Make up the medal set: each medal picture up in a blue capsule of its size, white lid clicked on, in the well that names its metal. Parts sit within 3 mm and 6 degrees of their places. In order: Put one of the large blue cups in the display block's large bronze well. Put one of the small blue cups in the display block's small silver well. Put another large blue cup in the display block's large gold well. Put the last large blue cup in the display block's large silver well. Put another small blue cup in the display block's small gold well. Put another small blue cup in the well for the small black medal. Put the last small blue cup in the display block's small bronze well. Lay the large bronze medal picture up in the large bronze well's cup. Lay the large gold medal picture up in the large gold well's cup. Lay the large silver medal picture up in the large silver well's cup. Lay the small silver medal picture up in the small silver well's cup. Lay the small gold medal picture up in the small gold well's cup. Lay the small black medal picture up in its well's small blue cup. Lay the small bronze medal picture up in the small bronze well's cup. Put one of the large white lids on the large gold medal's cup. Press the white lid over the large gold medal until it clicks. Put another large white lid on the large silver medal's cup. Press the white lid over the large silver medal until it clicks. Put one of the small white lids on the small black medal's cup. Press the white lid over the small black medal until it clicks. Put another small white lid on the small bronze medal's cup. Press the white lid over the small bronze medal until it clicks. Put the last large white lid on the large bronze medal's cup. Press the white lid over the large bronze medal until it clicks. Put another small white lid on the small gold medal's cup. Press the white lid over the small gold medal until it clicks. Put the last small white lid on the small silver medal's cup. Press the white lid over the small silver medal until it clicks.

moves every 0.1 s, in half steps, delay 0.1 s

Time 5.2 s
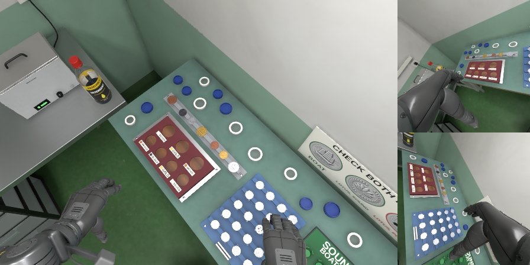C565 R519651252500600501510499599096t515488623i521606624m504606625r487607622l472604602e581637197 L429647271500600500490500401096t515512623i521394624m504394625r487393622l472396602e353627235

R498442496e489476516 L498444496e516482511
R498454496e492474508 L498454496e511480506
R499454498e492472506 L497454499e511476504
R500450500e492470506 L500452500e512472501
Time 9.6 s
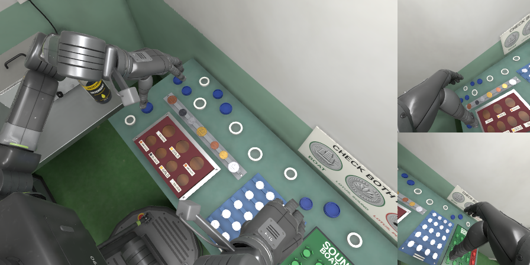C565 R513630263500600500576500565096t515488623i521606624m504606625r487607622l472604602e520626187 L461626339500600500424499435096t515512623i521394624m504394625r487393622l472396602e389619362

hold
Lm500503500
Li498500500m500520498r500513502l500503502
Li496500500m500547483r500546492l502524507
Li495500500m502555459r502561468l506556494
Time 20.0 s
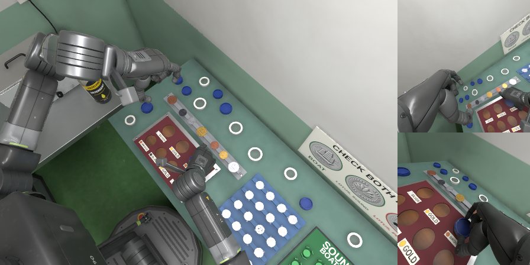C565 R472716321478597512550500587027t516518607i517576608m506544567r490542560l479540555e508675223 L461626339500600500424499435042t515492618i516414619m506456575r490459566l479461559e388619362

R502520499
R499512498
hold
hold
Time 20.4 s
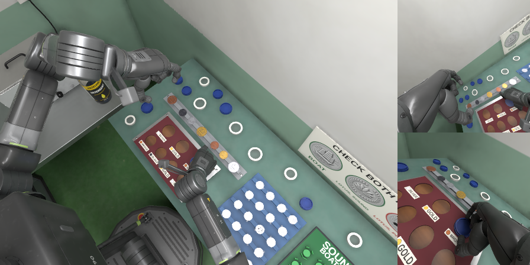C565 R473720321478597513550500587027t516518607i517576608m506544567r490542560l479540555e506677222 L461625339500600500424500435042t515492618i516414619m506456575r490459566l479461559e388619362

R499500498t500502500i500498500
R499498498t500500501i500499500
R499496498t500499500i500501500
R498492496499502498500t500498500i500502500
R498476496t499497501i499503501
R507462495500506500500t499495504i499505505m500500502r500500502l500500502 L498496496
R529456487500516500500m500500505l500499502e516478493
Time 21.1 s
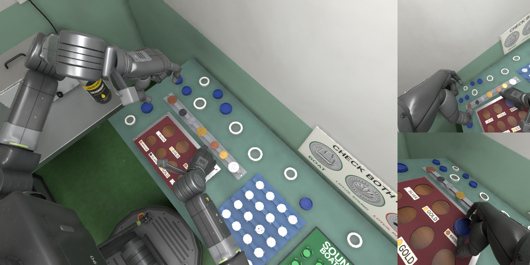C565 R473718321479597512550500586031t515515608i516579609m506544567r490542560l479540555e507677223 L461626339500600500424499435042t515492618i516414619m506456575r490459566l479461559e388619362

R555462476500526500500t500497503m500500505l501499503e519480479
R578470468500534500500m500500504r500500502e520482465
R586480462500538500500t500500501l500500502e517488460
R592484460500540500500m500500502r500500502
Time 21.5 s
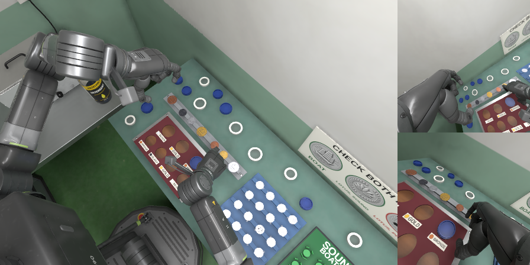C565 R484711317481597516565500576037t515511612i516582613m506543573r490541563l479539558e510673219 L461625339500600500424499435042t515492618i516414619m506456575r490459566l479461559e388619362

R590488461500540500500r500500502l500500502
R592490462500540500500
R592494462500540500500r500499501
R591496462500540500500r500499501e509490470
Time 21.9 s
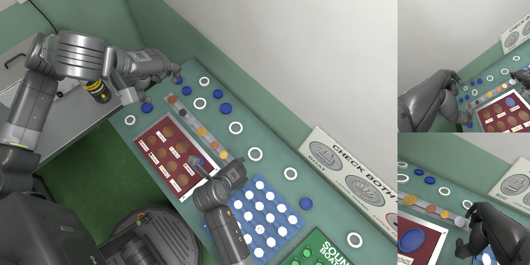C565 R504709309487597521585500553036t515512612i516582613m506543574r490541565l479539560e513672210 L461625339500600500424499435042t515492618i516414619m506456575r490459566l479461559e388619362

R592496462499540498500e508488474
R592496462499540498500e507488477
R591498462500540500500
R592498462500540500500
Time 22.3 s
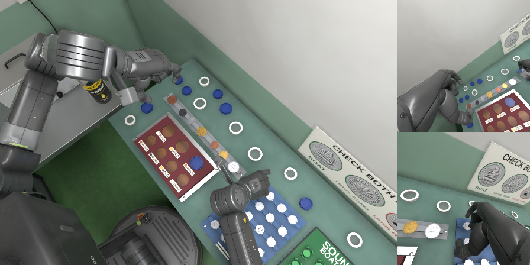C565 R522709302493597524596500529036t515512612i516582613m506543574r490540566l479539560e514670205 L461625339500600500424499435042t515492618i516414619m506456575r490459566l479461559e388619362

R591500462500540500500
R591502462499540498500
R591504462499540498500e504494498
R591506464499540498500e503492501
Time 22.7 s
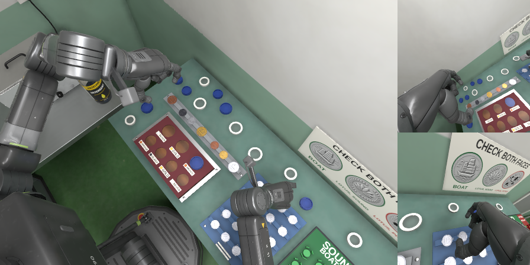C565 R540710295499597524600500503036t515512612i516582613m506543574r490540566l479539560e514669203 L461625339500600500424499435042t515492618i516414619m506456575r490459566l479461559e388619362

R589508465502540499500e502494505
R585514465502540499500e500498511
R581518466499538498500
R565522474499532498500
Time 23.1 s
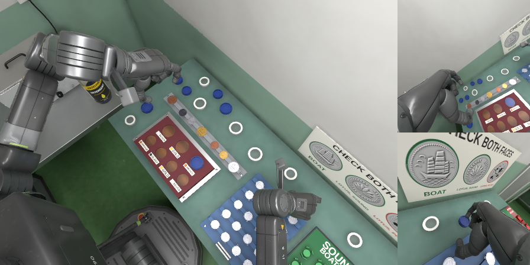C565 R556712289505597524598500480036t515512612i516582613m506543574r490540566l479539560e515668203 L461625339500600500424499435042t515492618i516414619m506456575r490459566l479461559e388619362

R546524480499524498500
R521518489500514500500
hold
hold
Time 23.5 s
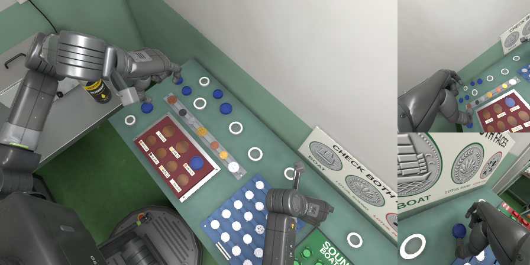C565 R564716286508597523594500466036t515512612i516582613m506543574r490540566l479539560e514669206 L461625339500600500424499435042t515492618i516414619m506456575r490459566l479461559e388619362

hold
hold
R498498501
hold
R496496502
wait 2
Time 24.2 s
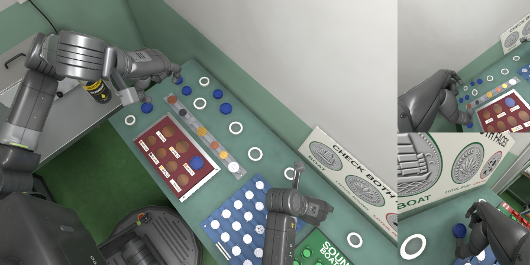C565 R564716286508597523594500466036t515512612i516582613m506543574r490540566l479539560e514669207 L461625339500600500424499435042t515492618i516414619m506456575r490459566l479461559e388619362

hold
R500516500t501503496i500497496
R500534500t501505495i500495495
R498540501i500495496
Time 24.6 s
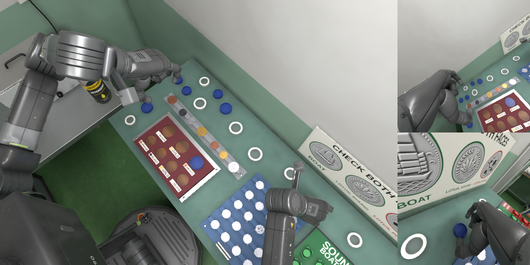C565 R564720286508597523594500466032t515515609i516579609m506543574r490540566l479539560e513671207 L461625339500600500424499435042t515492618i516414619m506456575r490459566l479461559e388619362

R498528501t501504497i501496498
R497514499t501504499i501497500
Rt501505500i501495500
R499498498i500495500
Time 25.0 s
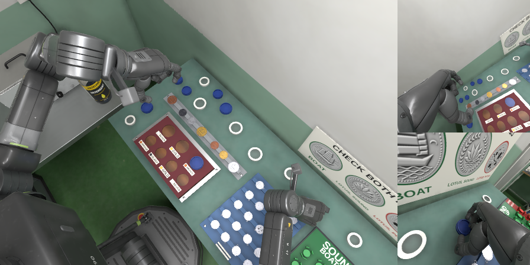C565 R564724286508597523594500466024t516520607i517574608m506543574r490540566l479539560e512672207 L461625339500600500424499435042t515492618i516414619m506456575r490459566l479461559e388619362

Rt500503500i500495500
Rt500498499i500499499
Rt500501499i501497499m500500498r500500498l500500498
R498496501m500500497r500500497
R497488499t500503499m500500497l501500497
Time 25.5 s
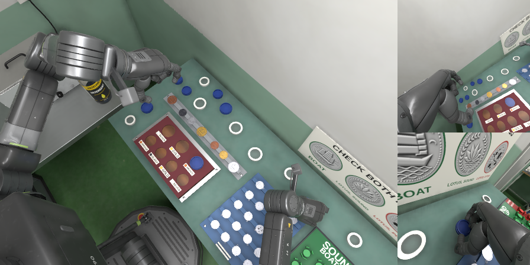C565 R564724286508597523594500466023t517520607i517571608m506544573r490540565l479539559e512672207 L461625339500600500424499435042t515492618i516414619m506456575r490459566l479461559e388619362

R496472500500496500500m500500497r500500497
R489458500500492500500i500497499m500500497l501501497
R463448505500484500500t499501499m500500497r500501498e511480480
R433448512500474500500e510484474
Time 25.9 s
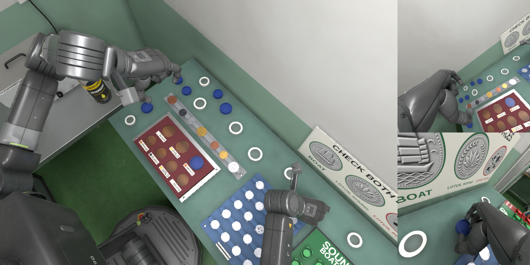C565 R563718286507597523595500469022t517521607i517572608m506544569r490540561l479540556e514670205 L461625339500600500424499435042t515492618i516414619m506456575r490459566l479461559e388619362

R405456518500466500500e507490471
R391466521500462500500e503498477
R383476521500462500500e499502483
R383482521500462500500e498504490
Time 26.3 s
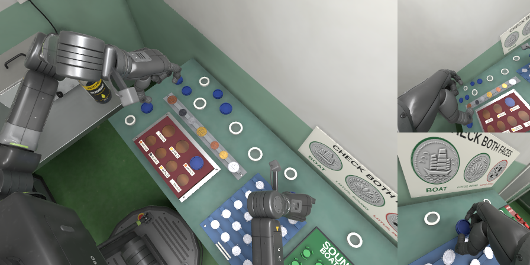C565 R547711289503597524599500487022t516520606i517572608m506544568r490541561l479540555e515669201 L461625339500600500424499435042t515492618i516414619m506456575r490459566l479461559e388619362

R381486522500462500500
R382488524500460500500
R382490524501462502500
R383492523501462502500
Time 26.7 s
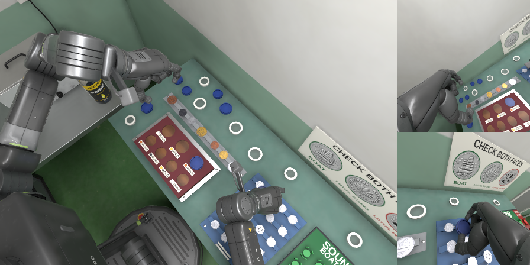C565 R522708294497597524599499516022t516520606i517572608m506544568r490541561l479540555e514671201 L461625339500600500424499435042t515492618i516414619m506456575r490459566l479461559e388619362

R383496523498462501500e495508524
R382498524498460501500e494508531
R383498523500462500500e491512534
R382502524501462502500e486518539
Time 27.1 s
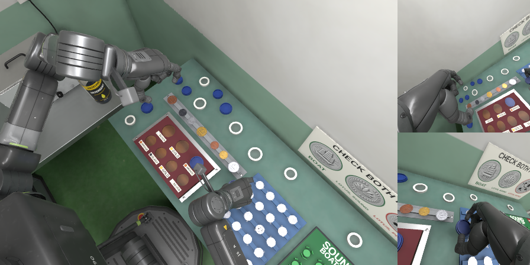C565 R499708299491597522591500540022t516520606i517572608m506544568r490541561l479540555e512673207 L461625339500600500424499435042t515492618i516414619m506456575r490459566l479461559e388619362

R381506522501462502500e484518544
R383508523500462500500e483518547
R387512521500462500500e480520548
R391516521500464500500e476520545
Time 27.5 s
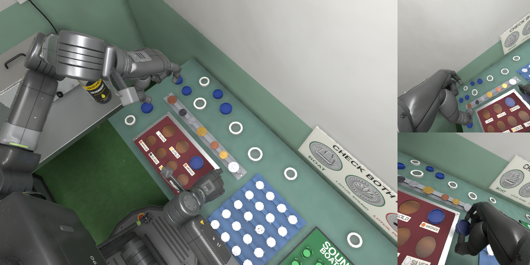C565 R476709303485597519578500562022t516520606i517572608m506544568r490541561l479540555e509677216 L461625339500600500424499435042t515492618i516414619m506456575r490459566l479461559e388619362

R412524514501470502500e478520534
R437526510501476502500e483516521
R467520504500486500500
hold
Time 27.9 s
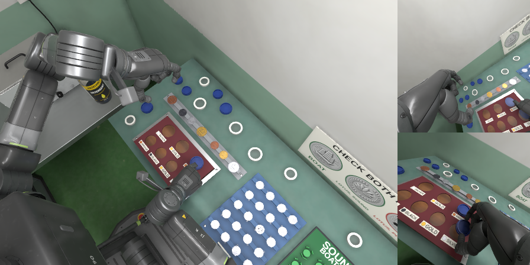C565 R462714306482597516566500575022t516520606i517572608m506544568r490541561l479540555e506680220 L461626339500600500424499435042t515492618i516414619m506456575r490459566l479461559e388619362

hold
hold
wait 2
R501498497
hold
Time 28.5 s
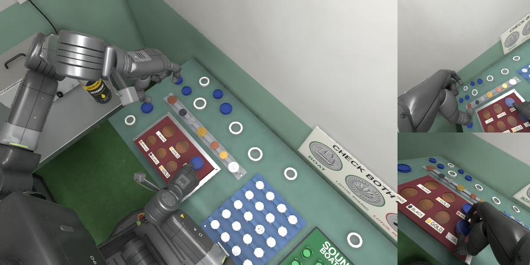C565 R460715307481597516564500577022t516520606i517572608m506544568r490541561l479540555e505680221 L461625339500600500424499435042t515492618i516414619m506456575r490459566l479461559e388619362

hold
hold
R499514498
R501528497
R501530497
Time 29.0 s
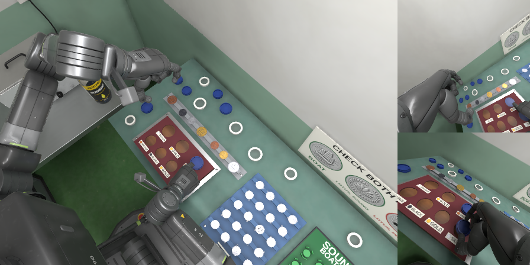C565 R460716307481597516564500577022t516520606i517572608m506544568r490541561l479540555e505681220 L461625339500600500424499435042t515492618i516414619m506456575r490459566l479461559e388619362

R501522497
R499510498
hold
hold
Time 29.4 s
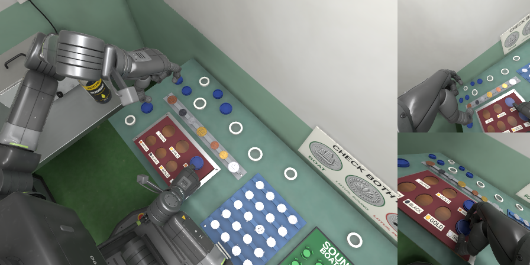C565 R460720306481597516564500577023t516520606i517572608m506544568r490541561l479540555e504682219 L461625339500600500424499435042t515492618i516414619m506456575r490459566l479461559e388619362

R499498498t500501500i500498500 L511516510499498498500e487494501
Rt500500501i500499500 L526536524498494496500e476492504
R499496498t500499500i500501500 L539560540496490495500e475504507
R499490498t500498500i500502500 L547576547495488493500e490526507
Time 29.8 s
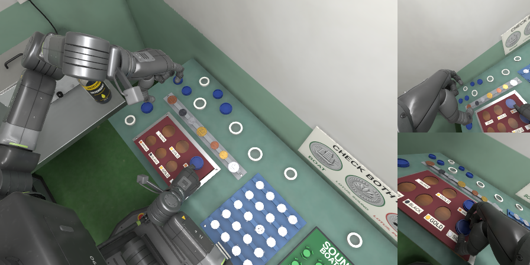C565 R460720306482597516564500577023t516520607i517572608m506544568r490541561l479540555e504682219 L464630342501600499426500433042t515492618i516414619m506456575r490459566l479461559e385618363

R499474498t499497500i499503500 L554590553495486493500
R504454500t499493504i499508503m500500503r500500502l500500502 L553592551497486493500
R523434503t499489511i499512511m500500504 L552598549497486493500
R548422510t499488515i499511515m500500505l500500503e533452501 L550598548497486493500
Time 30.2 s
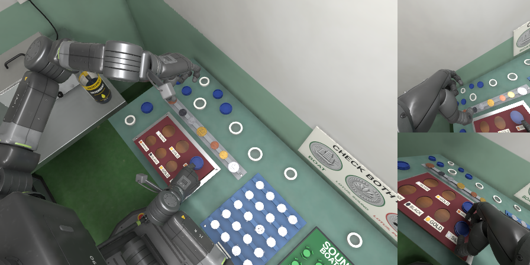C565 R461716306481597516564500577028t516516608i516576609m506543569r491541561l479540555e505681219 L473645351504600496431500427042t515492618i516414619m506456575r490459566l479461559e386625364

R578426514t500491512r499500502e540442487 L549602546496486491500
R598440518t500496506i500504505m500500502l500500502e539444474 L546600545496486491500
R611454519r500500502 L545602543496486491500
R616462521m500500501l500499501 L545602543497484493500
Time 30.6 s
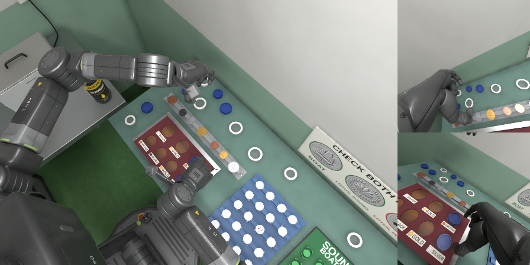C565 R476702310482597516564500577048t515504624i515589624m506543574r490541564l479540559e513669216 L484667362510599493439501421042t515492618i516414619m506456575r490459566l479461559e389638364

R620472519r500500501 L545606542495484493500
R621480521r500499501 L542606541495486493500
R621486521 L538608538496486491500
R619490522e511474495 L538608536496486491500
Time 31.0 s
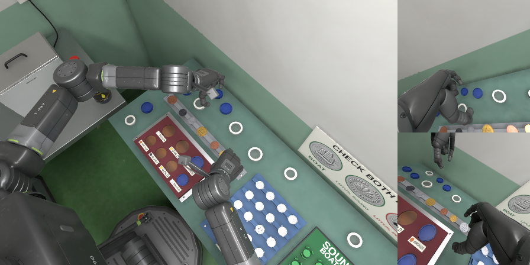C565 R497698313481597515564500577048t515504624i515590624m506543574r490541565l479539559e515664213 L492685369514599491446500416042t515492618i516414619m506456575r490459566l479461559e393646362

R619494522e510476502 L534608533497486493500
R621498521e505480511 L530604528497486493500
R618506520e500488520 L520592520497488493500
R609512520e498492525 L511572510498490495500
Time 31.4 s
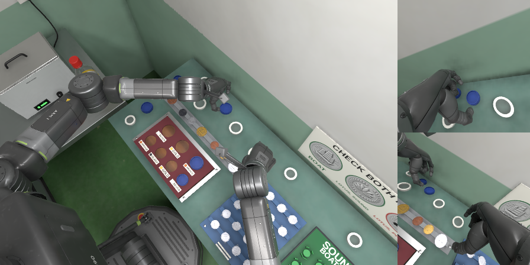C565 R520697318481597515564500577048t515504624i515590624m506543574r490540566l479539559e517660213 L499706376519598490454500411042t515492618i516414619m506456575r490459566l479461559e398657358

R588522516 L503540503
R564526511 L500514500
R533518505
L497496499
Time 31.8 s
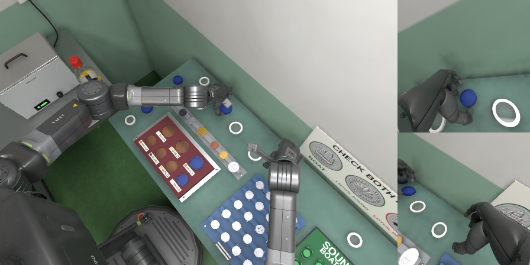C565 R539701322481597516564500577048t515504624i515590624m506543574r490540566l479539559e516659218 L500716377522597490458500409042t515492618i516414619m506456575r490459566l479461559e400661355

hold
hold
R497500499
hold
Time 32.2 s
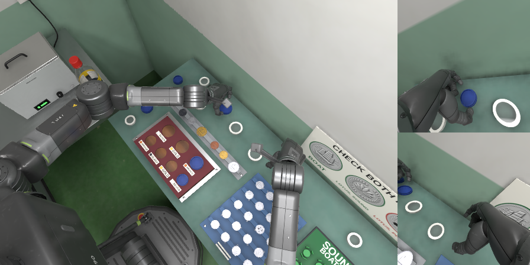C565 R540702322481597516564500577048t515504624i515590624m506543574r490540566l479539559e516660218 L500716377522597490458500409042t515492618i516414619m506456575r490459566l479461559e400661355

R496500502 L501496497
hold
hold
hold
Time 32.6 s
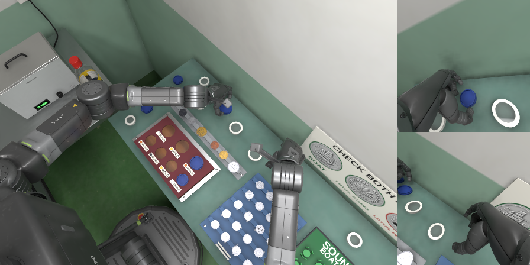C565 R540702322482597516564500577048t515504624i515590624m506543574r490540566l479539559e516660218 L501716377522597490458500409042t515492618i516414619m506456575r490459566l479461559e400661355

L497516499t500498497i500503496
L499532498t500495493i500505493
R497498499 L499540498499500498500t500496492i500505492
L500530500t500496493i500504492
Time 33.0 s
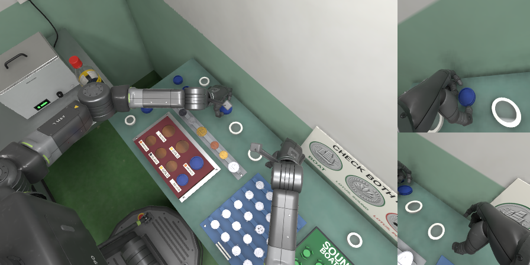C565 R540702322482597516564500577048t515504624i515590624m506543574r490540566l479539559e516660218 L501720377522597490458500409036t515488613i516418614m506456575r490459566l479461559e400663355

L497516499t501496495i501504495
L499504498t501496497i501504497
Lt501495498i501504499
Lt500495499i500505500
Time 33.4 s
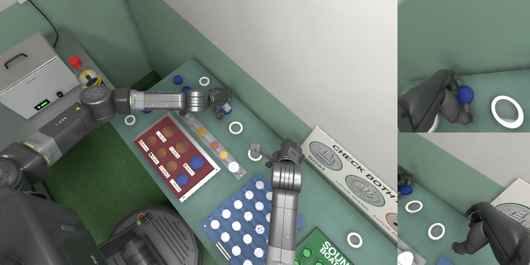C565 R539702322482597516564500577048t515504624i515590624m506543574r490540566l479539559e516660218 L501723377523597489458500409028t516483607i517424607m506456575r490459566l479461559e400665354

Lt500498500i499500500
Lt500497499i500503499m500500498r500500499l500500499
L497496499m500500497r500500497l500500498
L497490499m500500497l500500497
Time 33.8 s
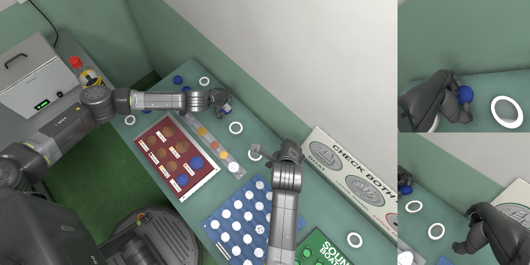C565 R539702322481597516564500577048t515504624i515590624m506543574r490540566l479539559e516660218 L501723377523597489458500409027t516482607i516423608m506456574r490460565l479461559e400665354

L497474499m500500497r500500497
L493458494m500500497r500500497l501499498e494478511
L474446476500504500500m500500497
L452444456500506500500
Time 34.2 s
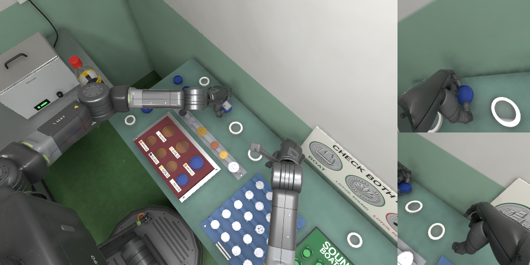C565 R539702322481597516564500577048t515504624i515590624m506543574r490540566l479539559e516660218 L500718377523597489458500409027t517482607i516423608m506456570r490460561l479461556e400663355

L432454434500510500500m500500498r500499499l500499499
L421464424500510500500e428492525
L414478418500510500500e426494521
L413486416498510501500e430496515
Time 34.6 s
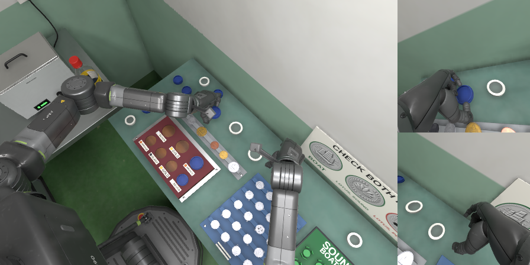C565 R539702322481597516564500577048t515504624i515590624m506543574r490540566l479539559e516660218 L485710362522597489452501412027t517482607i516423608m506456567r490459560l479459554e384660361

L413496416498510501500e434502509
L415500415499510503500e440502507
L415508415499510503500
L420514422498510501500
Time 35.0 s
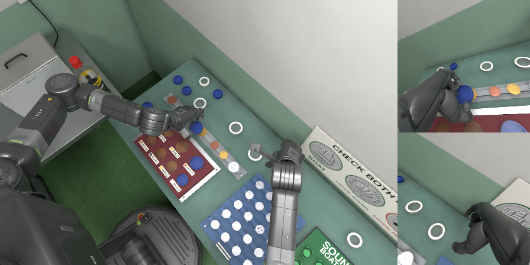C565 R539702322481597516564500577048t515504624i515590624m506543574r490540566l479539559e516660218 L471709349521597487447501415027t517482607i516423608m506456567r490459560l479459554e374660362

L435522437498508501500
L454528455500506500500
L476520476
hold
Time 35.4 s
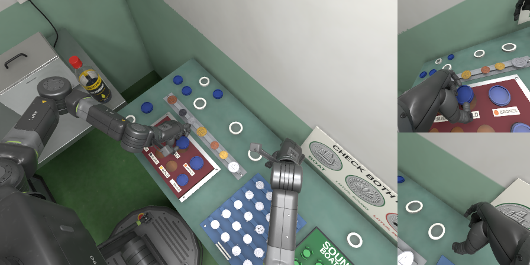C565 R539702322482597516564500577048t515504624i515590624m506543574r490540566l479539559e516660218 L460714338521597486443500418027t517482607i516423608m506456567r490459560l479459554e366663362

hold
hold
L499512498
L497526499
L497532497t499498500i501504499
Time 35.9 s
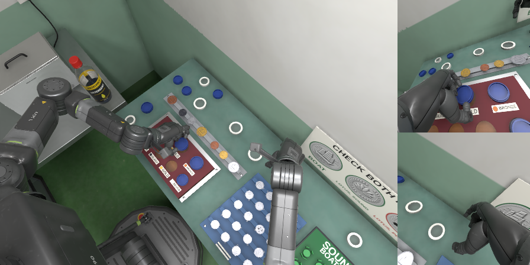C565 R539702322482597516564500577048t515504624i515590624m506543574r490540566l479539559e516660218 L459715337521597486443500418027t517482607i516423608m506456567r490459560l479459554e365664361

L497522499e502502499
L499512498e503498501
Le503498501
hold
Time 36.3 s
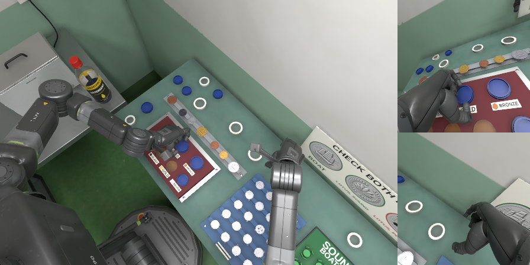C565 R539702322482597516564500577048t515504624i515590624m506543574r490540566l479539559e516660218 L459720337521597486443500418028t516482607i517424607m506456567r490459560l479459554e365665361

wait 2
L499498498t500499500i500502500
L499496498t500499500i500501500
L499494498t500501500i500499500
L499490498t500502500i500498500
